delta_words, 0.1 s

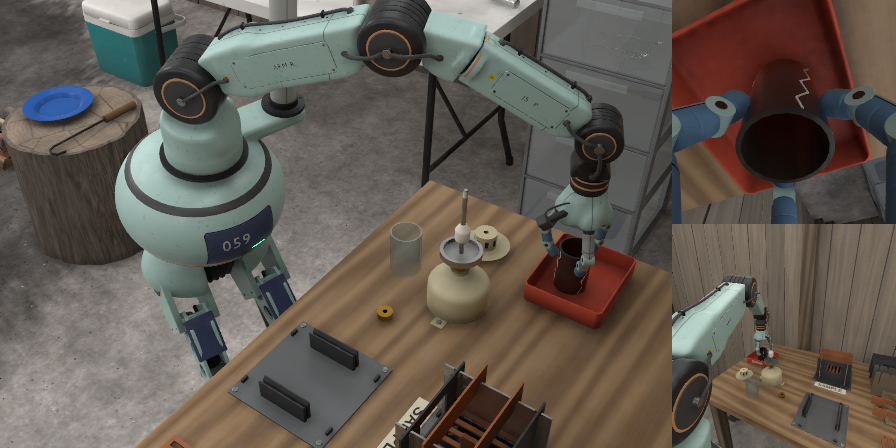R 376 916 1024, 0 100 1, 0 -1 100, 53, tips 0 -34 146, 30 18 146, -30 18 146. Base. Camera 989, -3 63 78, 100 4 0

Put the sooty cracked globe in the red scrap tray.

R up 2 open 6t500496500i503502500m497502500 B500500500
